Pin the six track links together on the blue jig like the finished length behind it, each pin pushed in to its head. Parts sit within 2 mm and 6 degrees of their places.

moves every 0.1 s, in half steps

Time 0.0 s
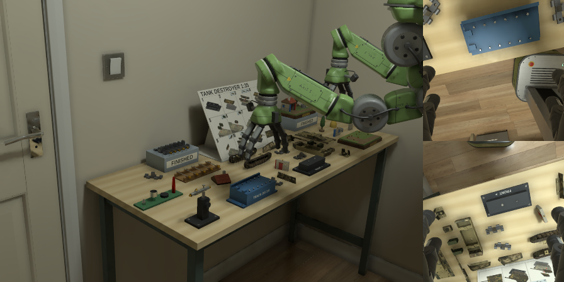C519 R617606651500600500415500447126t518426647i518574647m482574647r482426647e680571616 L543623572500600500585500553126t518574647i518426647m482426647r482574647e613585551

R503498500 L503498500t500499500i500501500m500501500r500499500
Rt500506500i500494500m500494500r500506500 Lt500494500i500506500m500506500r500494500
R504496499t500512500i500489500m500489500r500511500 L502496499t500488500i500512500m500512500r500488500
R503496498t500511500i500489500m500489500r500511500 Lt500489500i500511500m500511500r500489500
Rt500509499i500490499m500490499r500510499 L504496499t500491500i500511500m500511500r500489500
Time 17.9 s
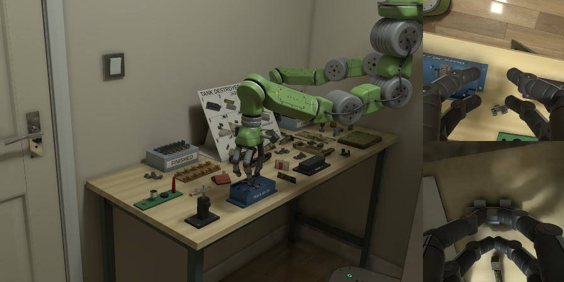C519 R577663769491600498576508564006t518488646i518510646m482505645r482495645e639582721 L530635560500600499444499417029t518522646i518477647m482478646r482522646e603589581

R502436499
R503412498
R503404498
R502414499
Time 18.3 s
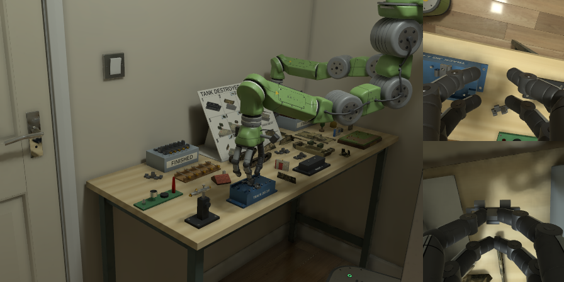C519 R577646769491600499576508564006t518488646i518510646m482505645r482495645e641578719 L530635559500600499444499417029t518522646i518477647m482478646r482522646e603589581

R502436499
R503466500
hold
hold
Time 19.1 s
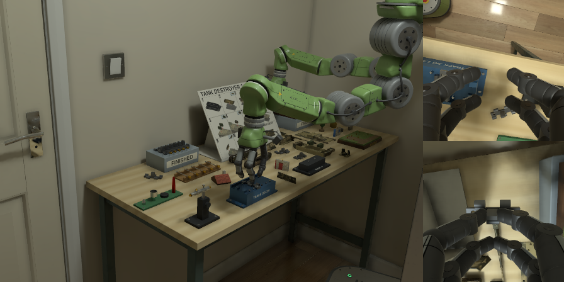C519 R582638767492600499577507564006t518488646i518510646m482505645r482495645e646578716 L533636557500600499444499417029t518522646i518477647m482478646r482522646e606590580

R587498432500500497500 L579498441502500499500
R573500408499500496500 L583498438
R545500389501500494500 L577500443
R515502379499500493500 L558500455
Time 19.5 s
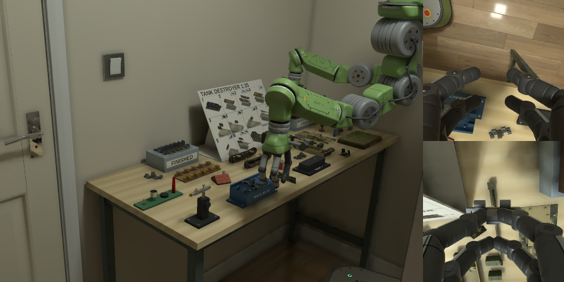C519 R596638749493600500577505564006t518488646i518510646m482505645r482495645e660585701 L550635544500600500444500417029t518522646i518477647m482478646r482522646e616592579

R491502378499500493500 L538500471
R480502376498500494500 L519500485
R480500376498500494500
R485500380499500496500
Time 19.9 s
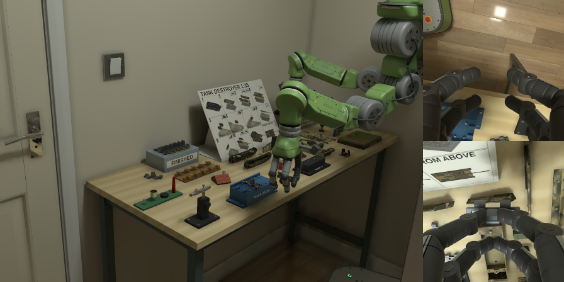C519 R593638723498600500577501564006t518488646i518510646m482505645r482495645e664587690 L555636540500600500444500417029t518522646i518477647m482478646r482522646e619592579

R486498387499498496500
R490500412
R493498439499500498500
R497500470
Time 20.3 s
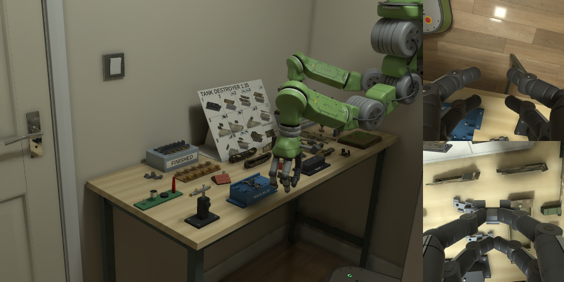C519 R590638704500600501576499564006t518488646i518510646m482505645r482495645e664587685 L555636540500600500444500417029t518522646i518477647m482478646r482522646e619592579

R500500490
hold
hold
hold
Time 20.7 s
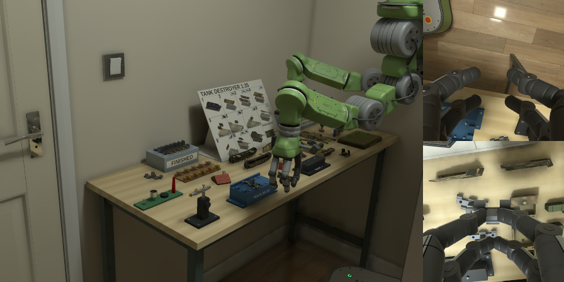C519 R589638702500600501577500564006t518488646i518510646m482505645r482495645e664587685 L555636540500600500444500417029t518522646i518477647m482478646r482522646e619592579

hold
B500502500
B501507500
B503515500
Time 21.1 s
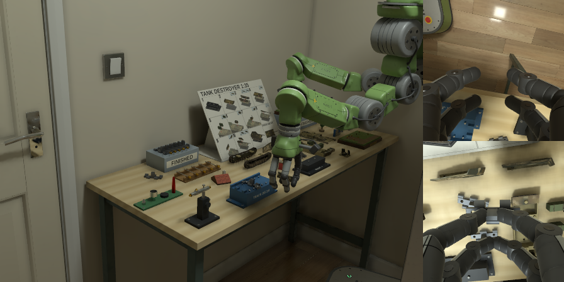C519 R589638701500600500577500564006t518488646i518510646m482505645r482495645e663587684 L554635539500600500444500417029t518522646i518477647m482478646r482522646e618592578

B505524500
B507532500
B508539500
B509545500
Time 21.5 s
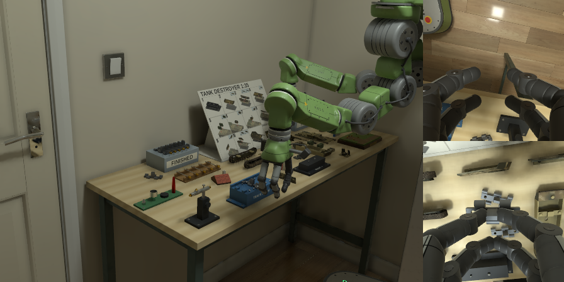C519 R579638690500600500576500564006t518488646i518510646m482505645r482495645e655587674 L545635527500600500444500417029t518522646i518477647m482478646r482522646e610592568

B509551500
B510555500
B511558500
Rt500517491i500477488 B512559500
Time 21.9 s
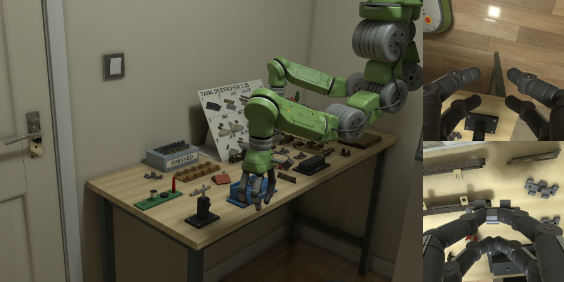C519 R564638671500600500577500564006t518488646i518510646m482505645r482495645e640587656 L530635508500600500444500417029t518522646i518477647m482478646r482522646e595592550

B512561500
B511561500
B511560500
B511557500
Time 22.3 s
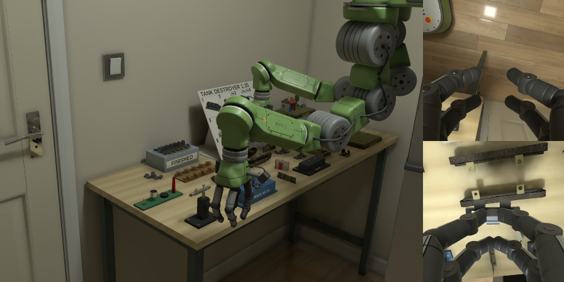C519 R547638650500600501577499564006t518488646i518510646m482505645r482495645e624587635 L513636488500600500444500417029t518522646i518477647m482478646r482522646e578592529

B510553500
B509549500
B509544500
B507537500
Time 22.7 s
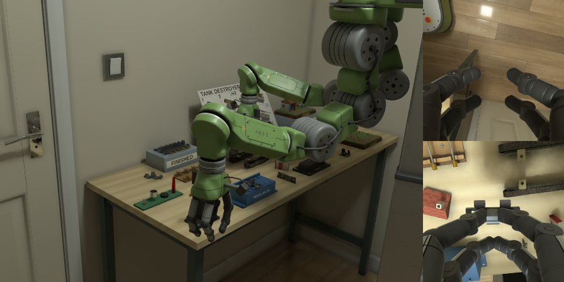C519 R534638634500600501577499564006t518488646i518510646m482505645r482495645e610587619 L500636472500600500444500417029t518522646i518477647m482478646r482522646e565592513

B506529500
B504521500
B503513500
B501506500
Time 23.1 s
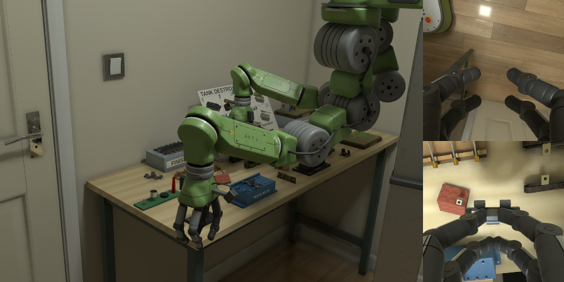C519 R529638628500600501577499564006t518488646i518510646m482505645r482495645e604587611 L494636465500600500444500417029t518522646i518477647m482478646r482522646e559592505

hold
hold
hold
hold
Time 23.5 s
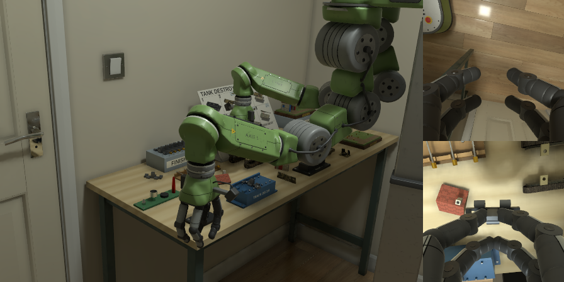C519 R529638629500600500577500564006t518488646i518510646m482505645r482495645e604587611 L495635466500600500444500417029t518522646i518477647m482478646r482522646e558592505

hold
R503498472500522503500
R506498442500546503500
R507500411501570504500
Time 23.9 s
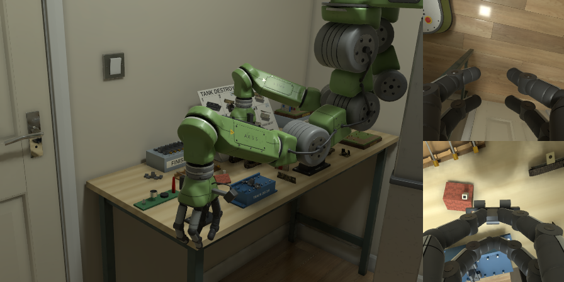C519 R529638620499600501589501546006t518488646i518510646m482505645r482495645e605589609 L494636466500600500444500417029t518522646i518477647m482478646r482522646e558592505

R506498391499586506500
R508500380499594506500
R507498378502596506500
R506500387502590503500
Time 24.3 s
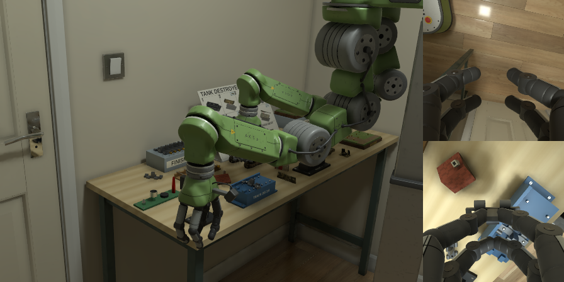C519 R530638595496600505598505480006t518488646i518510646m482505645r482495645e607594603 L495636466500600500444500417029t518522646i518477647m482478646r482522646e558592505

R505502399501582504500
R505508415501570504500
R504516431501558502500
R503524452500542500500
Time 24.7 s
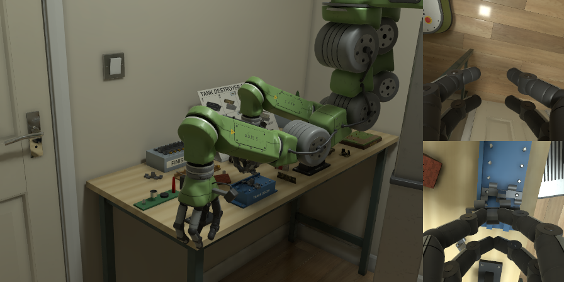C519 R531641578498600508578507437006t518488646i518510646m482505645r482495645e603598597 L495636466500600500444500417029t518522646i518477647m482478646r482522646e558592505

R502530470498528501500
R500528487498514501500
R500520497
R502510503
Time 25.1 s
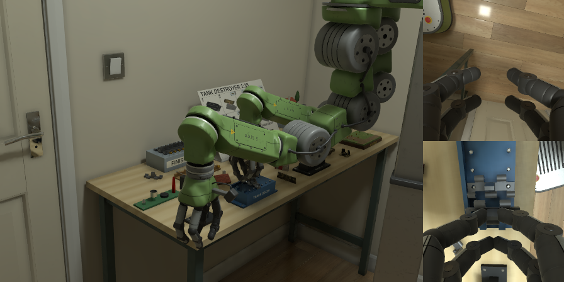C519 R530646575498600508572507430006t518488646i518510646m482505645r482495645e602601596 L494636466500600500444500417029t518522646i518477647m482478646r482522646e558592505

hold
hold
hold
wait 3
R502500503
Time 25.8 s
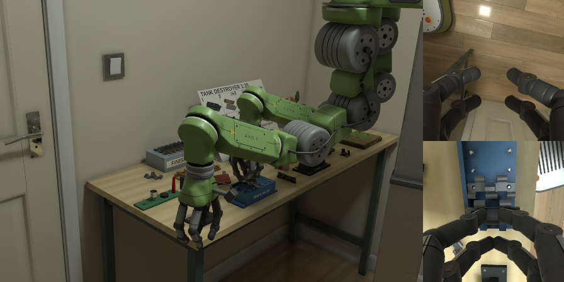C519 R530646575498600508572507431006t518488646i518510646m482505645r482495645e602601596 L495636466500600500444500417029t518522646i518477647m482478646r482522646e558592505

hold
hold
hold
R504508505
R506520508
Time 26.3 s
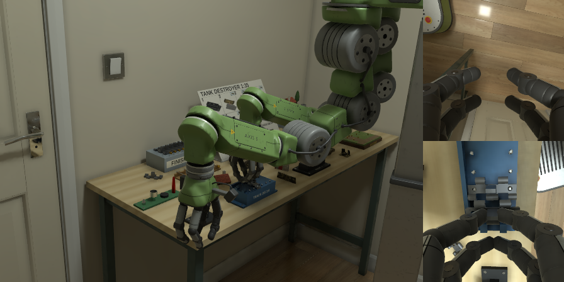C519 R530648576498600508572507431006t518488646i518510646m482505645r482495645e603601596 L495636466500600500444500417029t518522646i518477647m482478646r482522646e558592505

R505520506
R502514503
R500508503
R501506502
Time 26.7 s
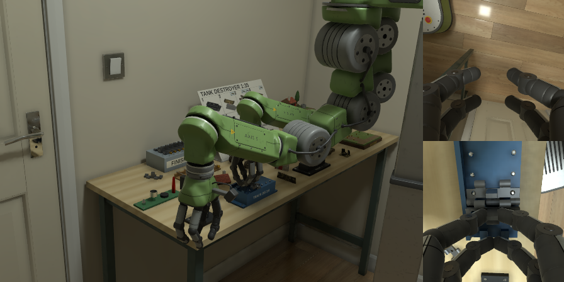C519 R530651577498600508572507431006t518488646i518510646m482505645r482495645e603603597 L495636466500600500444500417029t518522646i518477647m482478646r482522646e558592505

R503510500
R503514500
hold
hold
